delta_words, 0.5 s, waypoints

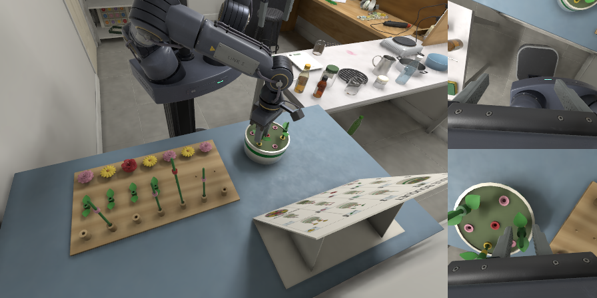R 153 509 493, 0 100 0, -64 0 -77, 32. L 192 281 840, 0 100 0, -81 0 -59, 110. Camera 632, 4 76 64, 100 -6 0

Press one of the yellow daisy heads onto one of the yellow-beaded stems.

R up 15 tipaway 0 L right 0 tipaway 0
